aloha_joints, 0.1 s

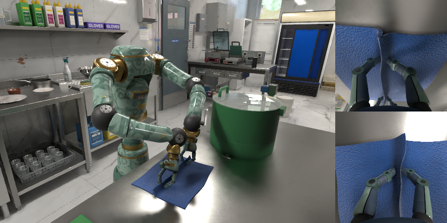R joints 61 41 -81 84 49 -91 -139, 424 -246 12, 4 -40 -91, -100 -9 0, 3, tips 0 3 95, 0 17 96. L joints 77 1 -105 65 -97 64 72, 409 -80 12, 1 -11 -99, 100 9 0, 3, tips 0 -3 94, 0 -18 95. Torso joints 467. Camera 784 -718 495, -57 75 -33, 80 61 1
[1.340, 0.014, -1.830, 1.134, -1.687, 1.119, 1.260, 0.04, 0.000, -0.003, 0.094, 0.000, -0.018, 0.095, 1.068, 0.708, -1.414, 1.459, 0.855, -1.593, -2.430, 0.03, 0.000, 0.003, 0.095, 0.000, 0.017, 0.096, 0.467]

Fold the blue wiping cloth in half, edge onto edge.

[1.352, 0.019, -1.825, 1.144, -1.682, 1.128, 1.263, 0.00, 0.000, -0.013, 0.088, 0.000, 0.000, 0.090, 1.077, 0.711, -1.409, 1.466, 0.863, -1.606, -2.430, 0.00, 0.000, 0.014, 0.088, 0.000, -0.001, 0.089, 0.467]
